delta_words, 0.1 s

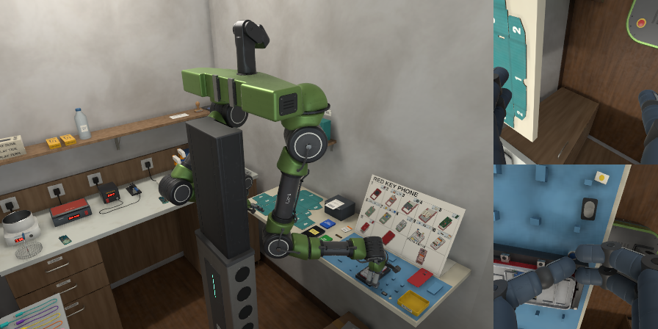R 454 1006 1027, 3 100 4, -63 5 -78, 0, tips 0 -9 129, 12 8 131, -12 6 130. L -33 921 1381, 34 89 30, -66 45 -60, 126, tips 0 75 145, 12 -74 147, -12 -74 147. Base. Camera 1931, -2 41 91, 100 6 0

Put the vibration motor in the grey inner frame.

R right 17 up 18 away 49t500502499i500496498m500500500 L right 0 B500500500
